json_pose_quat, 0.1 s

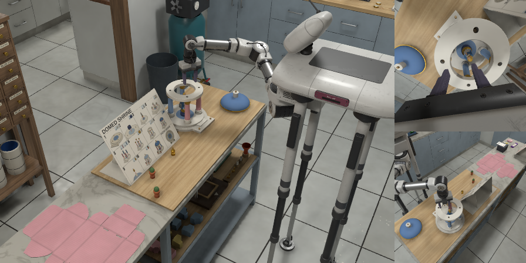R 770 -33 250, 1 0 -100, 53 85 0, 52. Base. Camera -306 1683 1477, 41 -68 -61, -86 -52 0
{"arm": {"position": [0.770, -0.033, 0.250], "rotation": [0.003, 0.275, 0.961, 0.002], "gripper": 0.052}, "base": [0.000, 0.000, 0.000]}

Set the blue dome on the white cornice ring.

{"arm": {"position": [0.734, -0.086, 0.247], "rotation": [0.000, 0.271, 0.963, -0.002]}}
